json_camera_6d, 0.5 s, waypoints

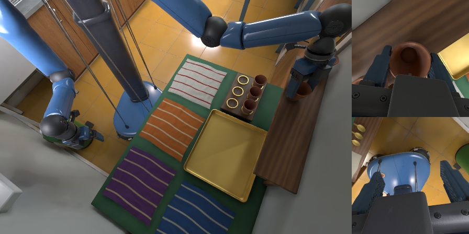R -395 114 761, 8 38 92, -96 28 -3, 94. L 433 -92 573, 17 65 74, -96 29 -4, 60. Base. Camera 796, -8 -38 -92
{"right": {"position": [-0.395, 0.114, 0.761], "rotation": [0.272, 0.883, -0.383, -0.959, 0.281, -0.034], "gripper": 0.094}, "left": {"position": [0.433, -0.092, 0.573], "rotation": [0.241, 0.701, -0.672, -0.955, 0.293, -0.036], "gripper": 0.060}, "base": [0.000, 0.000, 0.000]}

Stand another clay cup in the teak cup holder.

{"right": {"position": [-0.395, 0.114, 0.761], "rotation": [0.272, 0.883, -0.383, -0.959, 0.281, -0.034], "gripper": 0.094}, "left": {"position": [0.423, -0.104, 0.555], "rotation": [0.248, 0.689, -0.681, -0.953, 0.299, -0.045], "gripper": 0.056}, "base": [0.000, 0.000, 0.000]}
